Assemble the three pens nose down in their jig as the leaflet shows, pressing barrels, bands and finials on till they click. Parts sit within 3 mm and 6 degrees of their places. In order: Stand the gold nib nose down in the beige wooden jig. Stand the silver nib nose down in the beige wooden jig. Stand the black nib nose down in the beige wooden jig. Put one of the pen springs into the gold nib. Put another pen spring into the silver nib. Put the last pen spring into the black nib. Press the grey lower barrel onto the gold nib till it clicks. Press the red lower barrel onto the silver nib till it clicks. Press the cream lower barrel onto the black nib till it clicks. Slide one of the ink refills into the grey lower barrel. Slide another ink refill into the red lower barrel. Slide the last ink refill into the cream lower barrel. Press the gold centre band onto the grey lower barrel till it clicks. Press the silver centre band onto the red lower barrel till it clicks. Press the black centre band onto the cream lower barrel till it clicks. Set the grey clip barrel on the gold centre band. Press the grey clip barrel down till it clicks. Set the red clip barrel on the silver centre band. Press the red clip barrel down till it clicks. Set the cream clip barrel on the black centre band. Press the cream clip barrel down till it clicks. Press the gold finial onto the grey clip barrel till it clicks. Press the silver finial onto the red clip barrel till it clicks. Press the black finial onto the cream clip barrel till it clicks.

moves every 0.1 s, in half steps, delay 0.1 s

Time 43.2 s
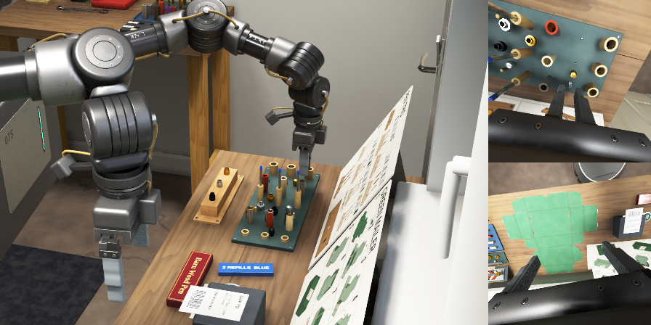C530 R462666456500600500514500599110e399601457 L538746655500600500526500597018e479658667

hold
hold
hold
L499514499
L499526499e504526501
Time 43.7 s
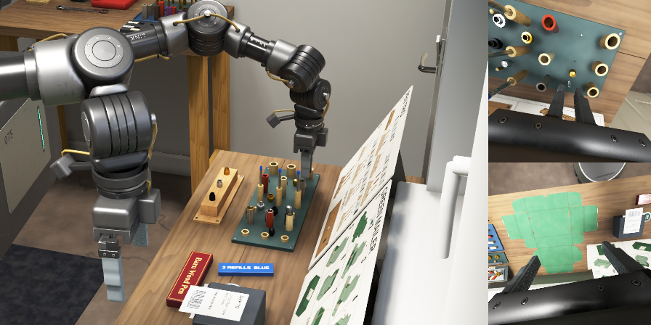C530 R462666456500600500514500599110e399601457 L538748655500600500526500597018e480659667

L500534500
L500530500
L500520500
L500508500
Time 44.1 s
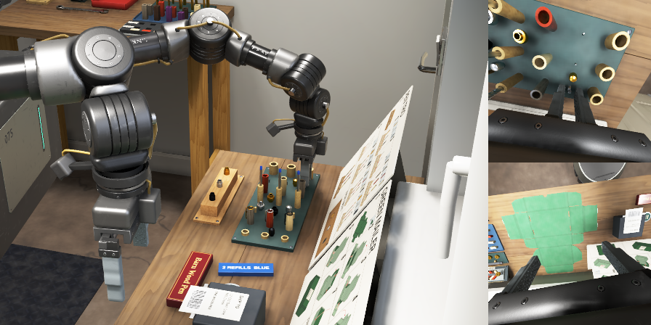C530 R462666456500600500514500599110e399601457 L538753655500600500526500597018e480664668

hold
hold
L500500500500500500482
hold
hold
